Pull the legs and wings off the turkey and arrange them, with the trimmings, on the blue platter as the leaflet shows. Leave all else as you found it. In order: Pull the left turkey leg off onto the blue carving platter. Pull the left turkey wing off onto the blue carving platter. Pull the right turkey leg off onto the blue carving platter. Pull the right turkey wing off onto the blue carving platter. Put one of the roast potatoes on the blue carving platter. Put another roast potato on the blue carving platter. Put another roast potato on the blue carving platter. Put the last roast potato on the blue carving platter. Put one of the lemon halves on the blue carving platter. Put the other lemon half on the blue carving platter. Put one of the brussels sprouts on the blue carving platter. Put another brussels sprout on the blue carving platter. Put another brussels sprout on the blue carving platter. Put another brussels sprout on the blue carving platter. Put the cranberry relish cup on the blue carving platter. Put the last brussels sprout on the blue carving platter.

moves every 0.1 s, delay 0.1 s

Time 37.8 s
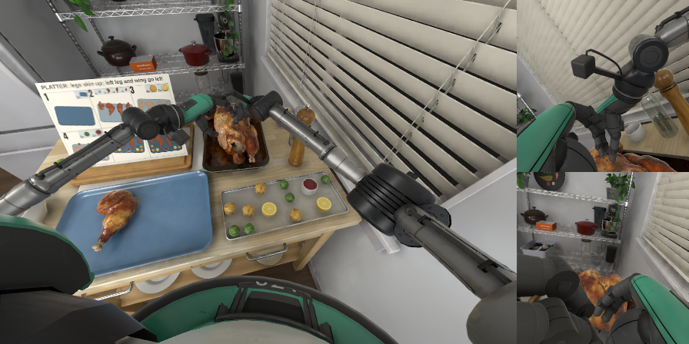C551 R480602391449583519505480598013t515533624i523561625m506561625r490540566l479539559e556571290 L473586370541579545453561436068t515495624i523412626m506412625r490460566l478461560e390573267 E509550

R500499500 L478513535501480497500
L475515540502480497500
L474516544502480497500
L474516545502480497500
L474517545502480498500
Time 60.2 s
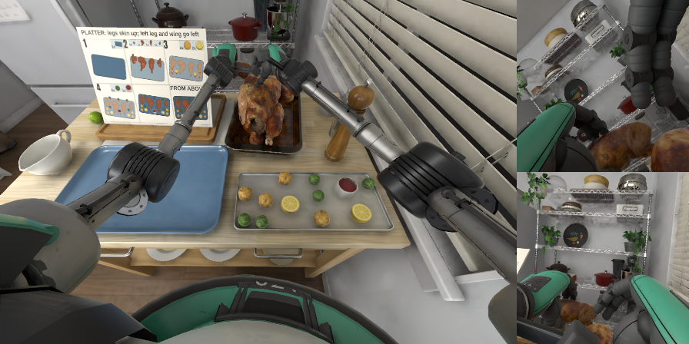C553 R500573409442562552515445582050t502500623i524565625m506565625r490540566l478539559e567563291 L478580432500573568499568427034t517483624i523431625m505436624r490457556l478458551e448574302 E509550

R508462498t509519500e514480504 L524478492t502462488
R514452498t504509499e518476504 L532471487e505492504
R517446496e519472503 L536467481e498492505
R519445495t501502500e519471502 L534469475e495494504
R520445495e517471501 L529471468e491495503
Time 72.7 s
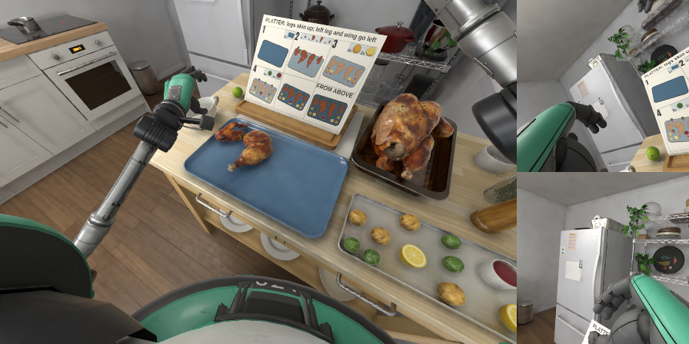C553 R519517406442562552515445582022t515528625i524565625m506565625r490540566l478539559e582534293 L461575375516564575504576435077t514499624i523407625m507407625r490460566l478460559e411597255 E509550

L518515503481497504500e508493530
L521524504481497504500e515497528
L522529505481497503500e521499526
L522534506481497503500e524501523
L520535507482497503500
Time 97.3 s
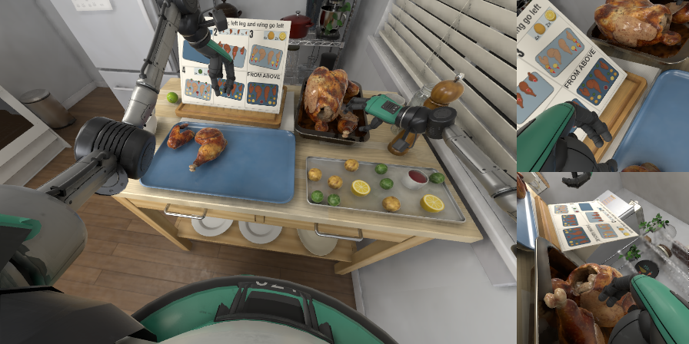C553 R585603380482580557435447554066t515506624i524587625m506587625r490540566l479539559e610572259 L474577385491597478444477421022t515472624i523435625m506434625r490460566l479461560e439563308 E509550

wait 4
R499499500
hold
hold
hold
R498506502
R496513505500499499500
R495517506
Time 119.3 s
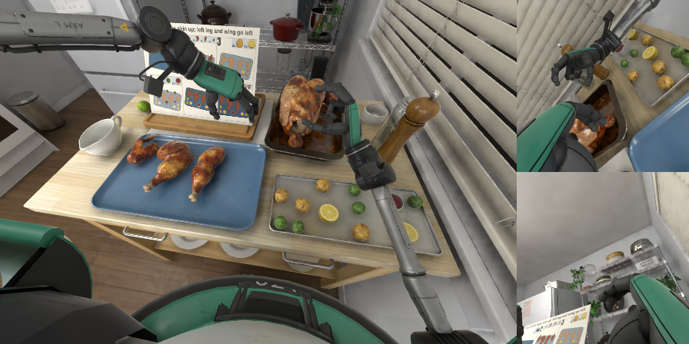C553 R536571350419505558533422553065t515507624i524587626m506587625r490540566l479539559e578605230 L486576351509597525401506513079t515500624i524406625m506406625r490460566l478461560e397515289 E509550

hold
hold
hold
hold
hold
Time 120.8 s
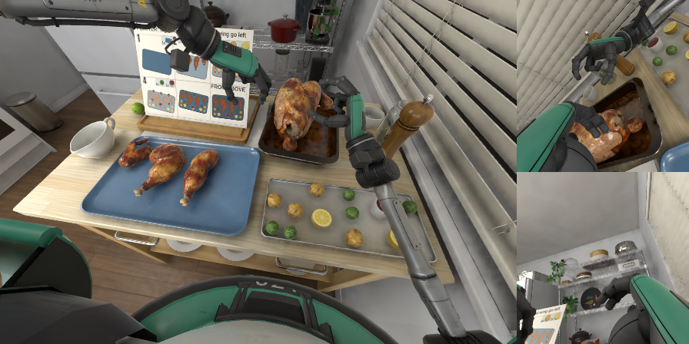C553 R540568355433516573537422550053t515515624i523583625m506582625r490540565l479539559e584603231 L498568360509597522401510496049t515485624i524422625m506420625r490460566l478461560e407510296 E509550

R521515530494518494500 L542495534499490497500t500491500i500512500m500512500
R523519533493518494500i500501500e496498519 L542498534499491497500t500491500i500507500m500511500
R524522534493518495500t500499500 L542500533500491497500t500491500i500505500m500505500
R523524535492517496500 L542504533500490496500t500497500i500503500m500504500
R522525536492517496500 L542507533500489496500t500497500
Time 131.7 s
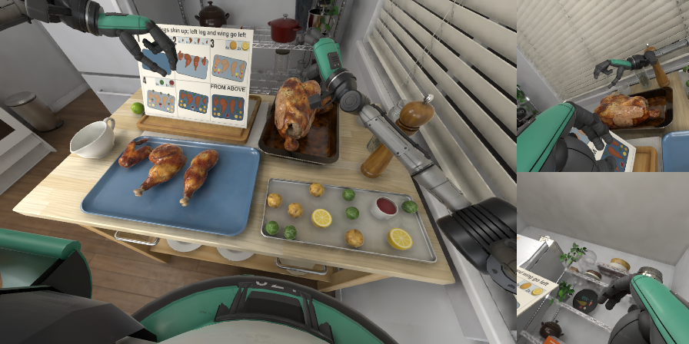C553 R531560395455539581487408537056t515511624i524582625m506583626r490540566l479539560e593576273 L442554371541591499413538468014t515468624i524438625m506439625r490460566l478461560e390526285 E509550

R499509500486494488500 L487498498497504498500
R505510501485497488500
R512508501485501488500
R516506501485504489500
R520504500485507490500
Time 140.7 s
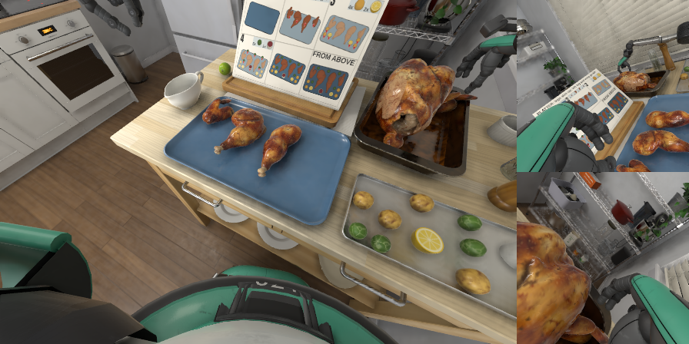C556 R648577376515599505526491596055t515512624i524582625m506582626r490540566l479539560e609548271 L436536364543590494413539471014t515468624i524438625m506439625r490460566l478461560e390521283 E509550

R500506501
R500513503
R500519505
R501520506
R501519505
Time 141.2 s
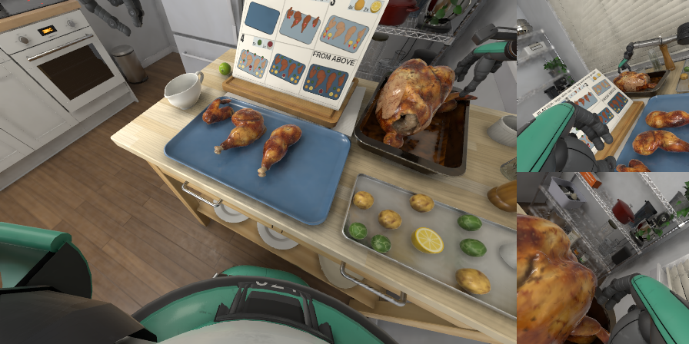C556 R648582377515599505526491596055t515512624i524582625m506582626r490540566l479539560e608549272 L437536364543590494413539471014t515468624i524438625m506439625r490460566l479461560e390521283 E509550

R501516503
R502514501
R502513501t500503500i500497500m500497500
R501512501t500505500i500495500m500495500
R501510500i500495500m500495500
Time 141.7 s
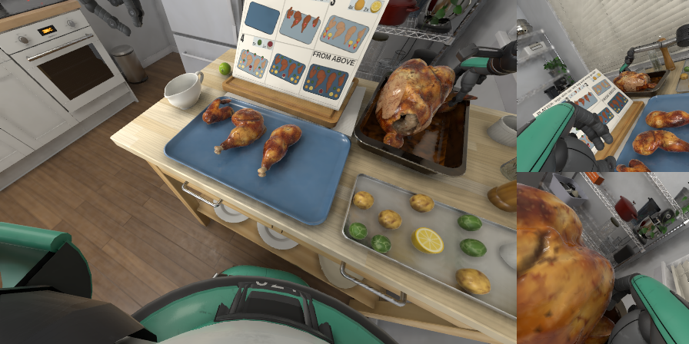C556 R649590378515599505526491596054t515512624i524581625m506581626r490540566l479539560e606551274 L436536364543590494413539471014t515468624i524438625m506439625r490460566l478461560e390521283 E509550

R501506500t500504500i500495500m500494500
Rt500504500i500495500m500494500
Rt500504500i500495500m500494500
Rt500504500i500495500m500494500
Rt500504500i500495500m500494500
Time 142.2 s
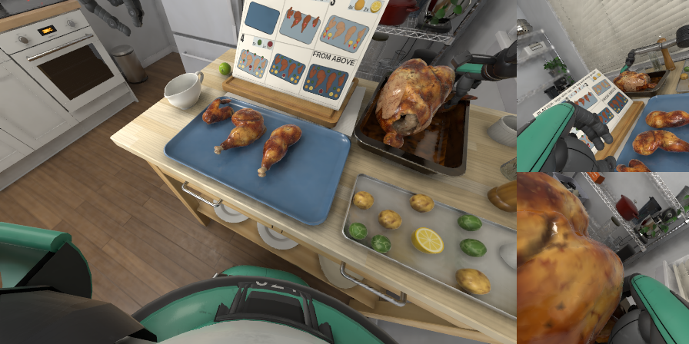C556 R649593378515599505526491596039t515519624i524573625m506572626r490540566l479539560e605551275 L436536364543590494413539471014t515468624i524438625m506439625r490460566l478461560e390521283 E509550

Rt500504500i500495500m500494500
Rt500504500i500495500m500494500
Rt500499500i500495500m500499499
Ri500495500
Ri500495500
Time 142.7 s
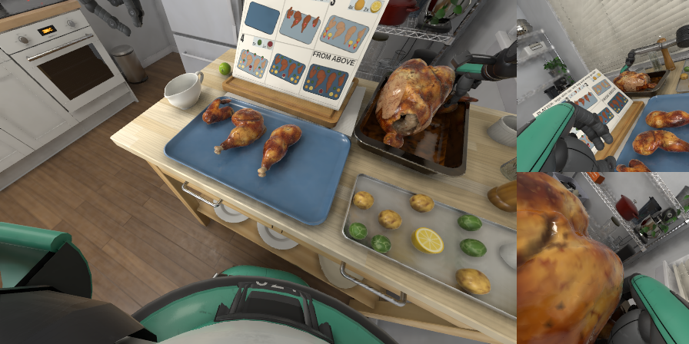C556 R649593378515599505526491596028t515522624i524565626m506565625r490540566l479539560e605551275 L436536364543590494413539471014t515468624i524438625m506439625r490460566l478461560e390521283 E509550

Rt500508499i500497499m500496499
Rt501522495i499492497m500489497r500500498l500500498
Rt503533489i498487494m499484494r500500497
Rt503527490i498486494l501500497
R500499499500500499500t502518494i498488496m499490496r500500497l501501497
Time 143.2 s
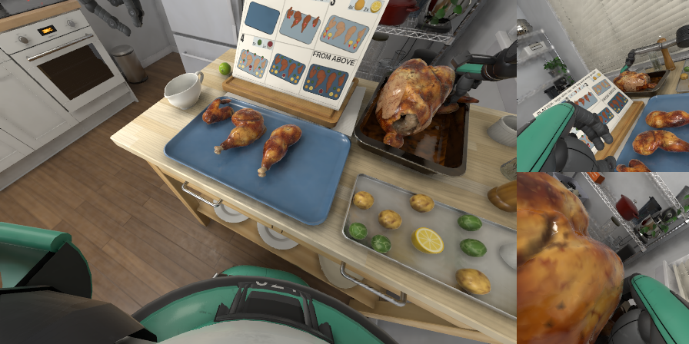C556 R649593378515599505526491596017t515529623i524562625m506561624r490540565l479539558e605551275 L436536364543590494413539471014t515468624i524438625m506439625r490460566l478461560e390521283 E509550

R500496500498500497500t501517495m500490496r500500497
R500493500497499494500r500500497l500500498
R500489500496498492500i498488496r500500497l500500498
R500487499495498491500
R501485499495499492500t501519494i498488496m500490496r500501497l500501498
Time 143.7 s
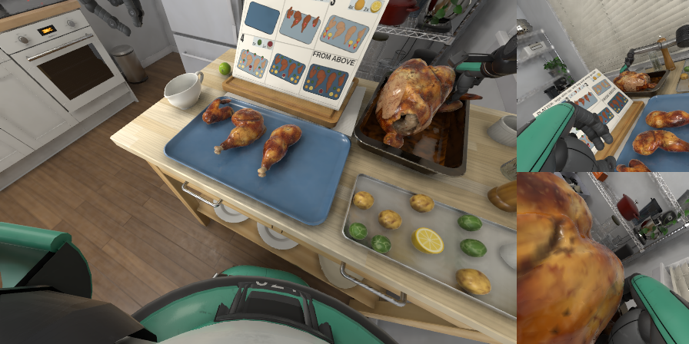C556 R650590378524597501524493597015t515530623i523561625m506560624r490540560l479540554e605550275 L436536364543590494413539471014t515468624i524438625m506439625r490460566l478461560e390521282 E509550

R503483498497499495500l500501498
R504481497499500498500t502523492i498487495m499488494l500501498
R505478496t502526490i498485494m499487493r499501498l500501498
R505474495500501500500t503527490i498484494m499486493
R504470496501501501500t503529489i498482494m499484493r499501499
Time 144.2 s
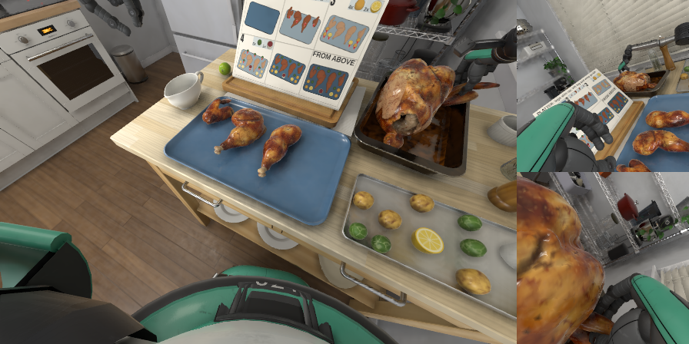C556 R651583377530595498523495597015t515530623i523560625m506560624r490541557l478541552e605547276 L436536364543590494413539471014t515468624i524438625m506439625r490460566l478461560e390521282 E509550

R502468496r500502499
R501468497500501501500
R501471498500501501500
R499477499
R499487499
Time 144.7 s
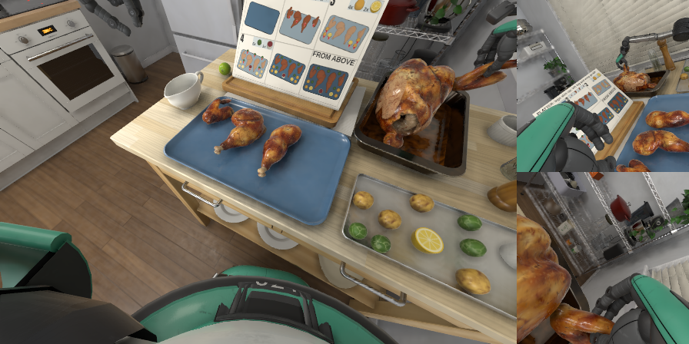C556 R653566376529596498524495597014t514530624i525558625m504559625r490543556l478542551e605539277 L436536364543590494413539471014t515468624i524438625m506439625r490460566l478461560e390521283 E509550

R500495499
hold
hold
hold
B500506495
Rt504530488i496484493m501484491 B500516487
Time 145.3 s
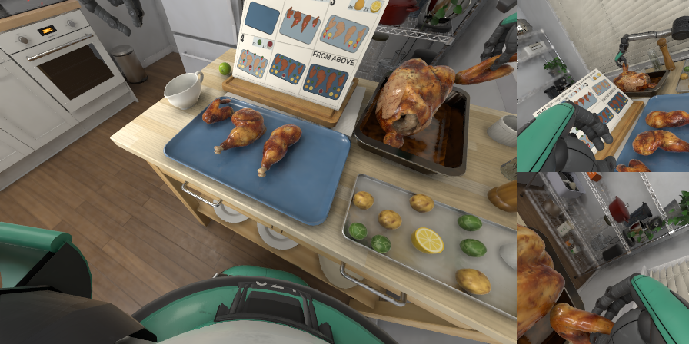C556 R653564376528596498524495597014t514530624i525558625m504559625r490543556l478542551e605539277 L436536364543590494413539471014t515468624i524438625m506439625r490460566l479461560e390521282 E509550

B500528476
B500538468
B501547460
B501553455
R499499500 B501557451
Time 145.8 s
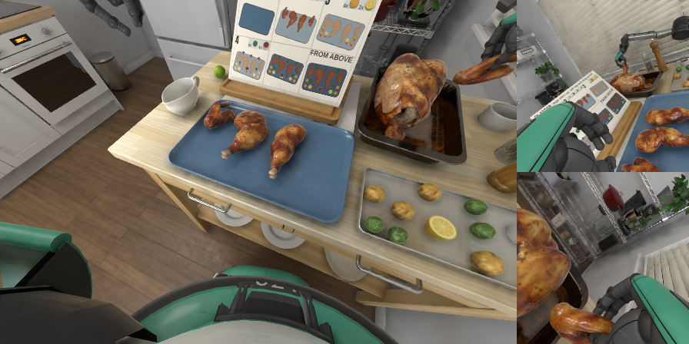C556 R653564376528596498524495597014t514530624i523559625m505559625r490543556l478542551e607539278 L436536365543590494413539471014t515468624i524438625m506439625r490460566l478461560e392521281 E509550

B501558450
B502557451
B502554454
B501548460
B500539467
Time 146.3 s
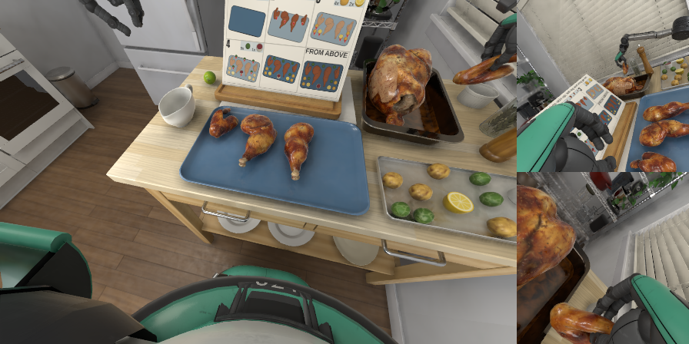C556 R653564375529596498524495597014t514530624i523559625m505559625r490543556l478542551e608539278 L437536364543590494413539471014t515468624i524438625m506439625r490460566l478461560e392521281 E509550

B500528476
B500517485
hold
hold
hold
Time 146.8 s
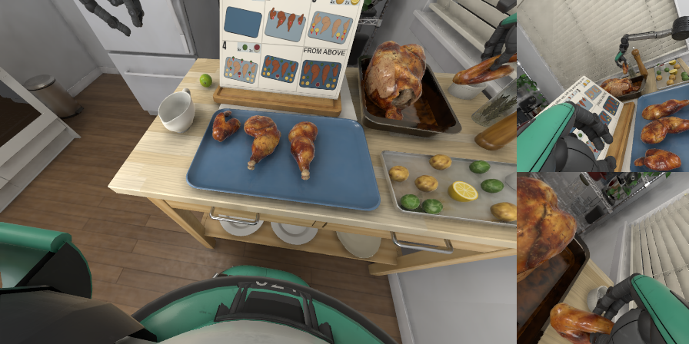C556 R653564375529596498524495597014t514530624i523559625m505559625r490543556l478542551e605539277 L436536364543590494413539471014t515468624i524438625m506439625r490460566l478461560e390521282 E509550

hold
hold
hold
hold
hold
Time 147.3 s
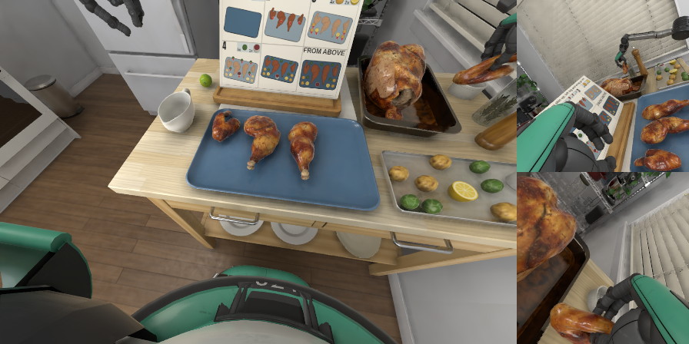C556 R653564375529596498524495597014t514530624i523559625m505559625r490543556l478542551e606539277 L437536364543590494413539471014t515468624i524438625m506439625r490460566l478461560e391521282 E509550

R500494499501497501500
R498487498503493501500
R494479496506488502500
R490475494507485503500
R486475491507483504500
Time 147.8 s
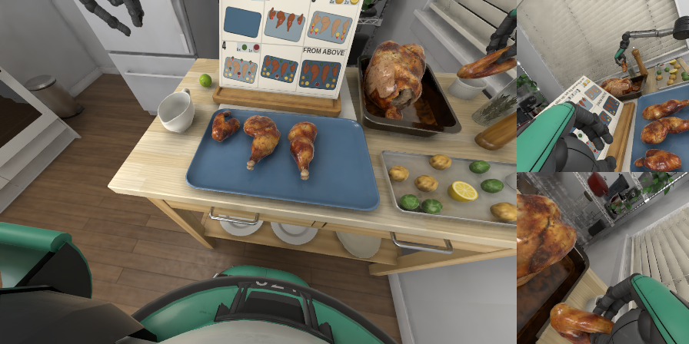C556 R651559375526596507513490599014t514530624i523559625m505559625r490543556l478542551e608540274 L436536364543590494413539471014t515468624i524438625m506439625r490460566l478461560e390521282 E509550

R481478490507482505500
R476482489507482505500
R472485488507482506500
R468489487506482506500
R465493485506482507500t504529489m500483490
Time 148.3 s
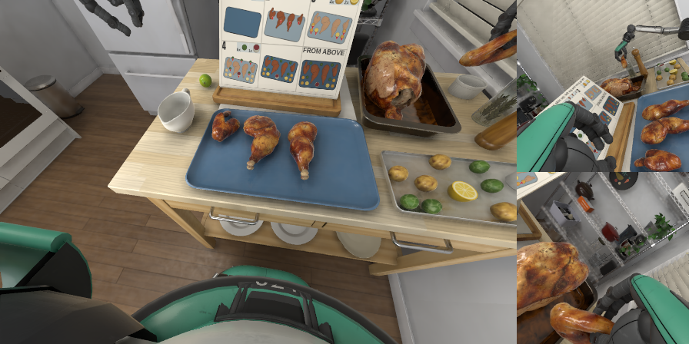C556 R638549370512596527481476595014t514530624i523559625m505559625r490543556l478542551e615546265 L436536364543590494413539471014t515468624i524438625m506439625r490460566l478461560e390521283 E509550

R462496485505482507500
R460499484505482508500
R458502484504482508500
R457505484504482508500
R456507484503482508500e500517489
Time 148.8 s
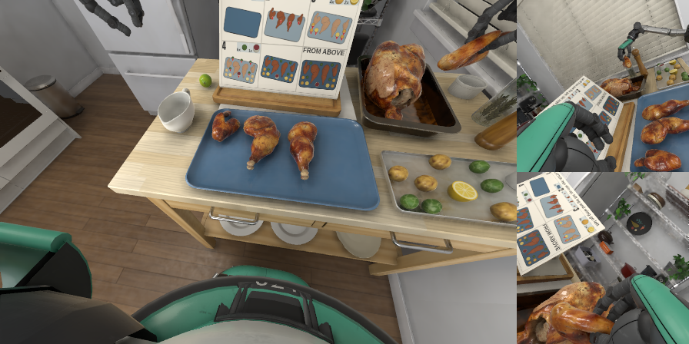C556 R619548363493593535459465584013t514530624i523559625m501557624r490543556l478542551e617554259 L436536364543590494413539471014t515468624i524438625m506439625r490460566l478461560e390521283 E509550

R456510484502482509500i497483492m504484490e499517491
R456513484502482509500e496518493
R456516484502481509500
R458517485501481509500t501531488i498486494m497486493
R459520486500481510500
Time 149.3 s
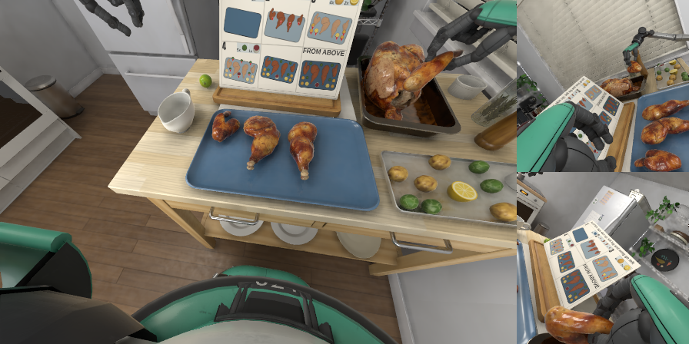C556 R596555355469589534440454566013t516529624i522557624m509558624r490543556l478542551e616563254 L437536365543590494413539471014t515468624i524438625m506439625r490460566l478461560e390521283 E509550

R461522487500482510500
R464524488500482509500
R467526490499482509500t503530488m498484491
R470527491498482509500
R475529492498482509500
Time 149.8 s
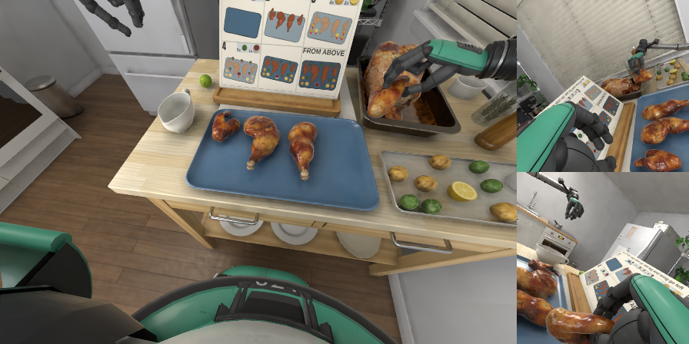C556 R576567348446582520431443545013t514530624i522557624m504557624r490543556l478542551e609573256 L437536365543590494413539471014t515468624i524438625m506439625r490460566l478461560e390521283 E509550

R479529494498482508500
R484530496497483508500
R489529498497484507500t505531488i498483493m503484491
R494524499497487506500
R497515500498491504500
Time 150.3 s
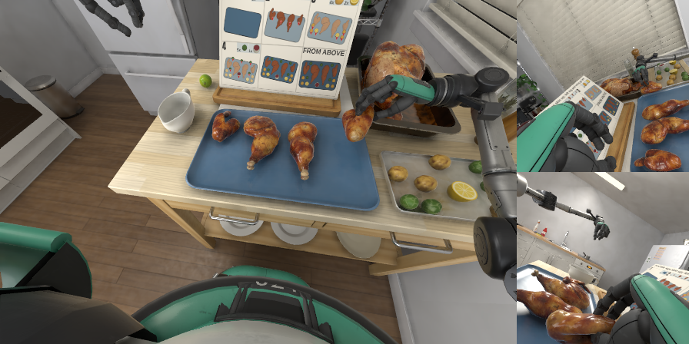C556 R567582345432573498429435526011t513531623i522558625m502555623r490543556l478542551e600577263 L437536365543590494413539471014t515468624i524438625m506439625r490460566l478461560e390521283 E509550

R499507500
hold
hold
hold
Rt504530488i498481492m503484490
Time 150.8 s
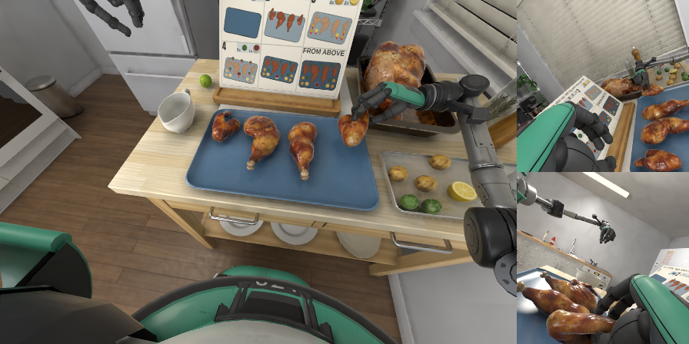C556 R566584345430572493429433523010t513531623i522558625m502555623r490543556l478542551e598576267 L436536365543590494413539471014t515468624i524438625m506439625r490460566l478461560e390521283 E509550

R500500500499499499500
R499502501496498498500
R497505502493496496500t505530488m499486492
R494509502490495493500
R494509503490495492500
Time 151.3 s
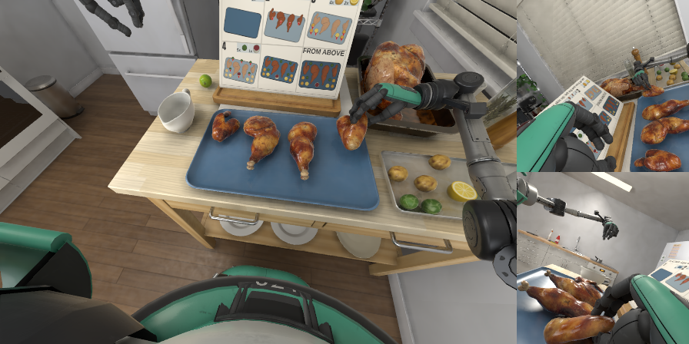C556 R565586345434574486426438525009t511531623i525556625m505555624r490543556l478542551e597574269 L437536365543590494413539471014t515468624i524438625m506439625r490460566l479461560e390521283 E509550

R496509502492496494500t509530488m501485491
R498508501495497496500
R499509500
R500506500499500499500i495483492m498487493
R500503500
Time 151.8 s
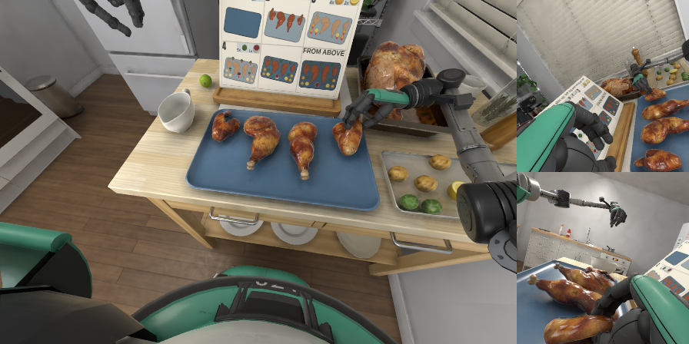C556 R564592346441577474419447527009t512531623i525556625m508555623r490543556l478542551e594569275 L437536365543590494413539471014t515468624i524438625m506439625r490460566l478461560e390521283 E509550

Rt509531488m497488494
hold
Rm498487493
Rt505516495i497491496m500493496
Rt499500500i500499500m501500500
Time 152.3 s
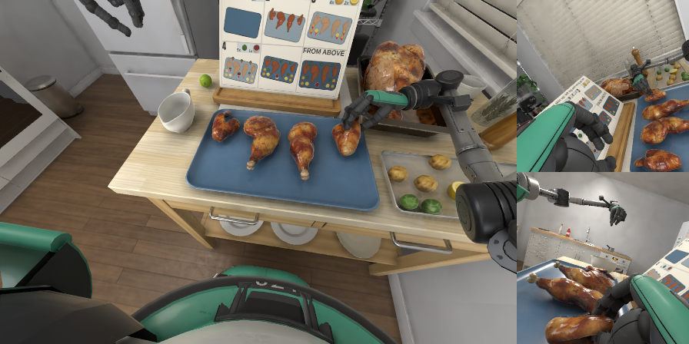C556 R564592346441577474419447527009t512531624i524557625m505555624r490543556l478542551e594569275 L437536365543590494413539471014t515468624i524438625m506439625r490460566l478461560e390521283 E509550

Rt500499500i501501500m502501500
Rt500498500i501501500m501502500
Rt500498500i500502500m500502500
Rt500498500i500502500m500503500
Rt502492500i499510500m500512501r500499504l501498502
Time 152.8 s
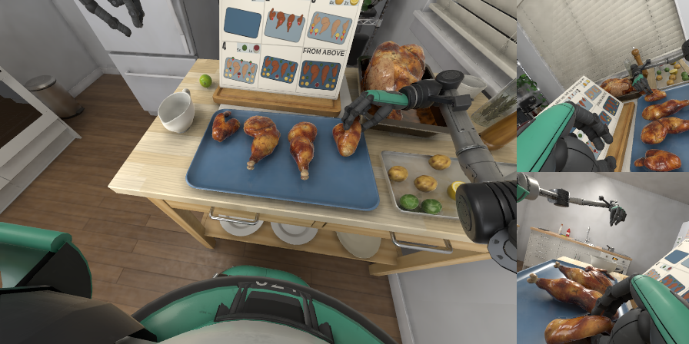C556 R564592346441577474419447527015t511528624i525559625m507557624r490543556l478542551e594569275 L437536365543590494413539471014t515468624i524438625m506439625r490460566l478461560e390521283 E509550

Rt503486500i499515500m500517501l501497503
Rt504481500i499519500m500520501r500498507l501498506
Rt503485500i500516500m499516500l500499504
Rt502490500i500510500r500500504
Rr500500502l500500502
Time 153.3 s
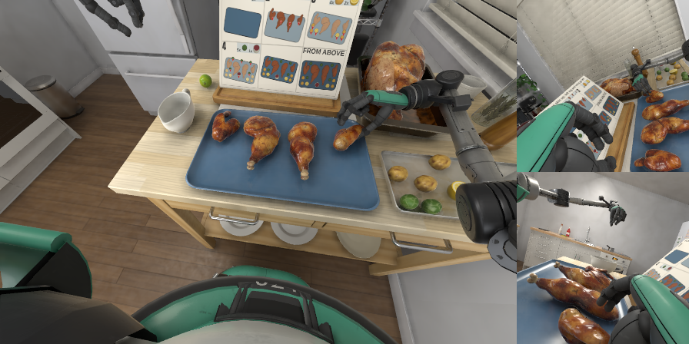C556 R564592346441577474419447527057t515508624i524580625m507580625r490541563l479539557e594569275 L437536365543590494413539471014t515468624i524438625m506439625r490460566l478461560e390521283 E509550

Rt500502500m500502500r500500502
hold
R503498499t500504500r500500502l500500502
R508494499r500499501
R514490499
R517488499
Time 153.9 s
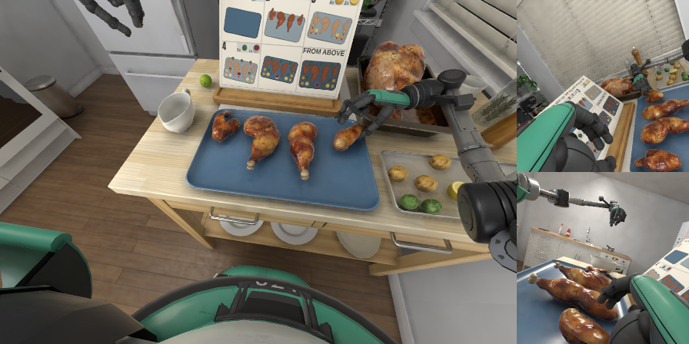C556 R566591346441577474419447527059t515509624i524583625m506583625r490541566l478539559e594569275 L437536365543590494413539471014t515468624i524438625m506439625r490460566l478461560e390521283 E509550

R518487498
R517484497
R514478493
R511468489
R510462486e516498488
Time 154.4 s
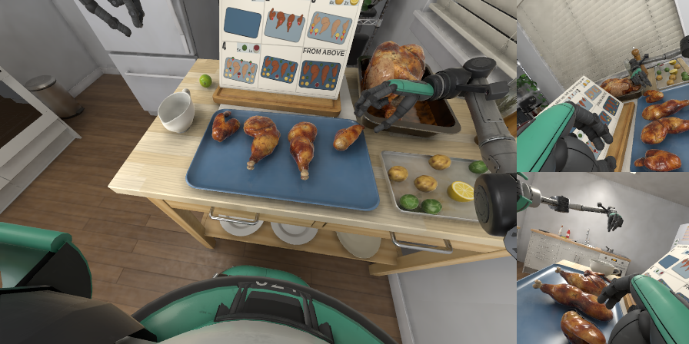C556 R574582344441577474419447527058t515510624i524583625m506583625r490540566l478539560e599564274 L437536365543590494413539471014t515468624i524438625m506439625r490460566l478461560e390521282 E509550

R509459484e519494487
R507464486e517492489
R505474490e511493493
R503485495
hold
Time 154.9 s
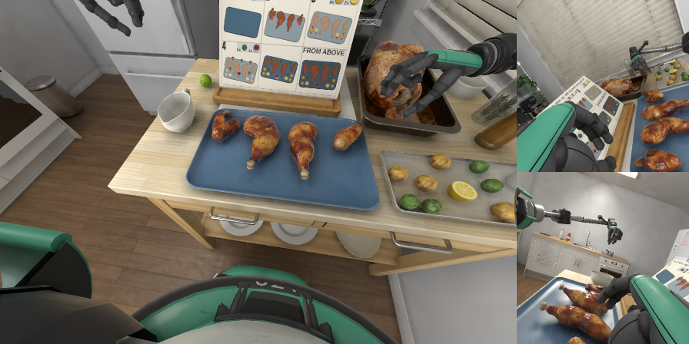C556 R578565338441577475419448527058t515510624i524583625m506583625r490540566l478539560e605562270 L436536365543590494413539471014t515468624i524438625m506439625r490460566l478461560e390521283 E509550

hold
hold
hold
R499497499502502499500
R498495498505505497500
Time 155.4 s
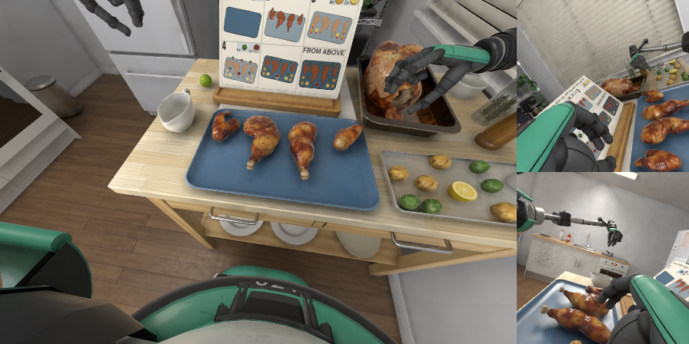C556 R578564337441577474419447527058t515510624i524583625m506583625r490540566l478539560e606561270 L437536365543590494413539471014t515468624i524438625m506439625r490460566l478461560e390521283 E509550

R497494497508508494500
R494496497509510492500
R491500496510511491500
R489505496511512491500
R486510496510512491500
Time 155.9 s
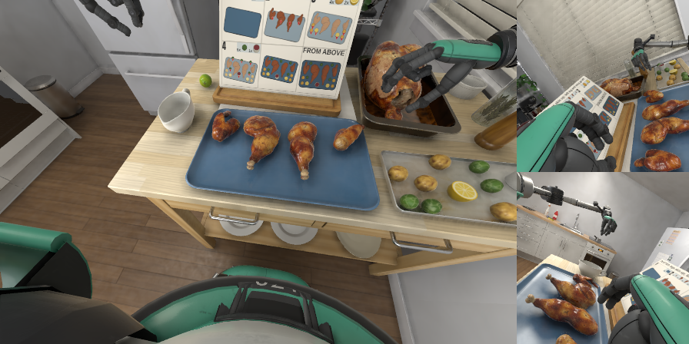C556 R576563337449586496418453533058t515510624i524583625m506583625r490540566l478539560e611565261 L436536365543590494413539471014t515468624i524438625m506439625r490460566l478461560e390521283 E509550

R484514497510512490500
R483518497509512489500
R483521497509512489500
R484523498508512489500
R484524499508512488500
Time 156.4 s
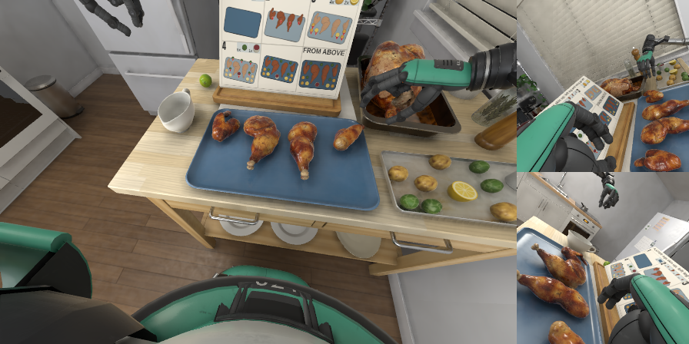C556 R568572336469593520418463544058t515510624i524583625m506583625r490540566l478539560e616571246 L436536365543590494413539471014t515468624i524438625m506439625r490460566l478461560e390521283 E509550

R485525500508512488500
R486524501507512488500
R489522502506512488500
R492519502505511488500
R495514502504508490500
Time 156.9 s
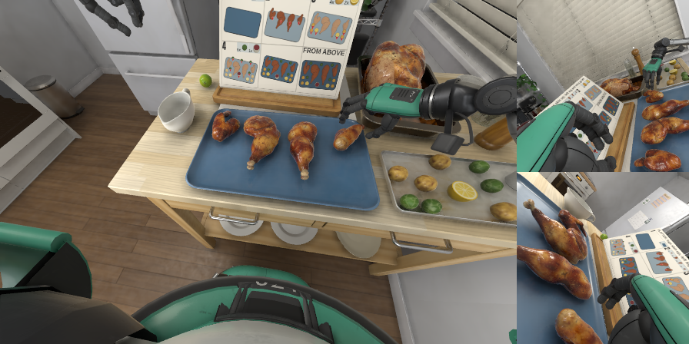C556 R562585337498593536422476558058t515510624i524583625m506583625r490540566l478539560e618572237 L437536365543590494413539471014t515468624i524438625m506439625r490460566l478461560e390521283 E509550

R497508502503505494500
R499503501502503497500e501498500
R500501500
hold
hold
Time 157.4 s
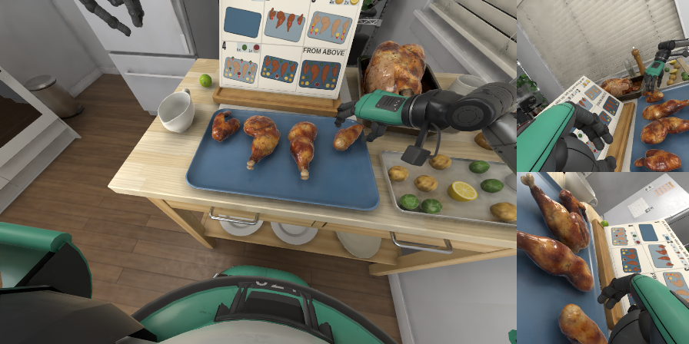C556 R562587338506592538424479562058t515510624i524583625m506583625r490540566l478539560e618572237 L437536365543590494413539471014t515468624i524438625m506439625r490460566l478461560e390521283 E509550

R500508500499497501500
R500517501498495502500
R500520503
R501517504499498500500t500503500i500497500m500498500
R500514505500499500500t500506500i500495500m500495500
